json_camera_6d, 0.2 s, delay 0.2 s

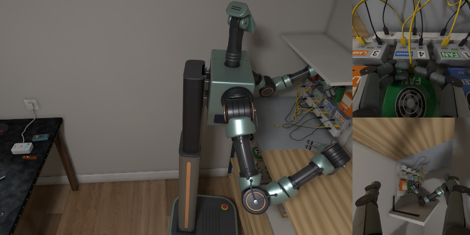R 642 137 1161, 38 2 93, -89 -27 37, 126, tips 0 -75 146, 12 74 147, -12 74 147. L 914 -124 1626, 46 70 55, -3 -61 79, 8, tips 0 14 129, 12 -11 128, -12 -13 130. Base. Camera 1096, 0 -80 -60
{"right": {"position": [0.642, 0.137, 1.161], "rotation": [-0.260, 0.962, 0.083, -0.889, -0.272, 0.369], "gripper": 0.126, "thumb": [0.000, -0.075, 0.146], "index": [0.012, 0.074, 0.147], "middle": [-0.012, 0.074, 0.147]}, "left": {"position": [0.914, -0.124, 1.626], "rotation": [-0.886, 0.382, 0.263, -0.027, -0.608, 0.793], "gripper": 0.008, "thumb": [0.000, 0.014, 0.129], "index": [0.012, -0.011, 0.128], "middle": [-0.012, -0.013, 0.130]}, "base": [0.000, 0.000, 0.000]}

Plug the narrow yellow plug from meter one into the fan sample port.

{"right": {"position": [0.643, 0.138, 1.161], "rotation": [-0.261, 0.962, 0.084, -0.889, -0.273, 0.368], "gripper": 0.126, "thumb": [0.000, -0.075, 0.146], "index": [0.012, 0.074, 0.147], "middle": [-0.012, 0.074, 0.147]}, "left": {"position": [0.915, -0.125, 1.625], "rotation": [-0.883, 0.386, 0.266, -0.026, -0.607, 0.794], "gripper": 0.019, "thumb": [0.000, 0.019, 0.130], "index": [0.012, -0.017, 0.131], "middle": [-0.012, -0.018, 0.130]}, "base": [0.000, 0.000, 0.000]}
